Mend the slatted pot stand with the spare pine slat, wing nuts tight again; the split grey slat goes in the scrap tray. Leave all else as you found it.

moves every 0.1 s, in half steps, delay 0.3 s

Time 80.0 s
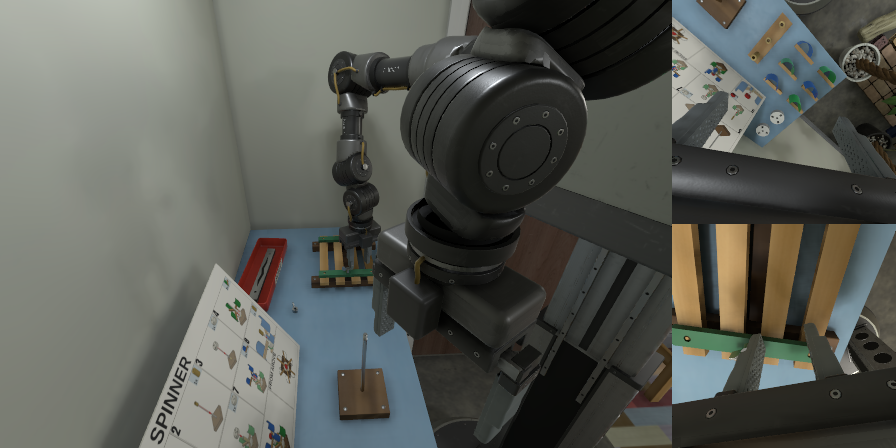C531 R515656447500600500591500541042e510531480 L517566297500600500555500416110e565458273

R455500508
R463500534
R473500548
R501500549
R530500537
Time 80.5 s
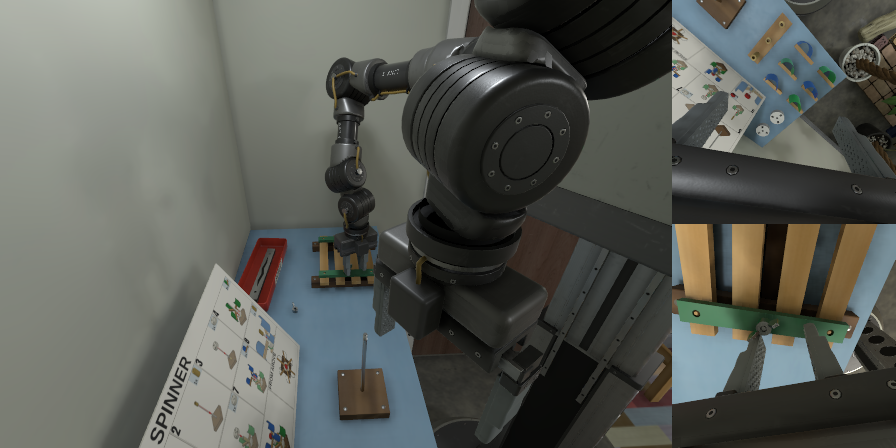C531 R510656440501600500591499541042e508534478 L517566297500600500554500416110e565458273

R544500513
R546498488
R537498464
R523500449
R498500451
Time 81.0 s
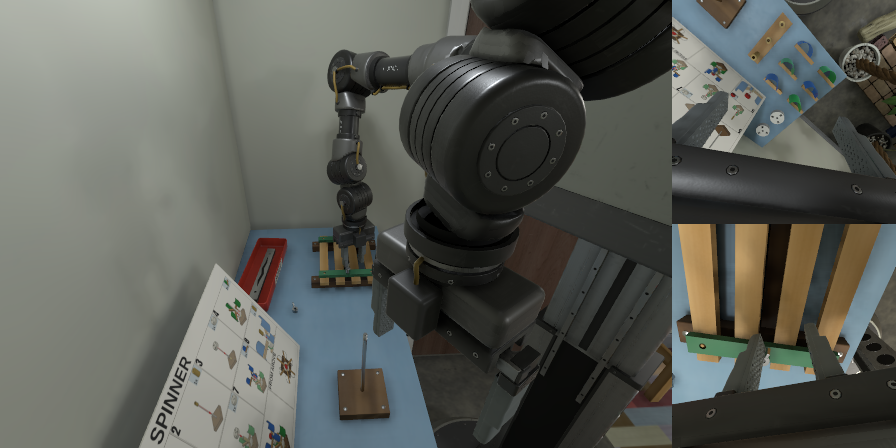C531 R511656449500600500591500541042e510530480 L517566297500600500555500416110e565458273

R470500463
R455500489
R457500515
R466500539
R478500552
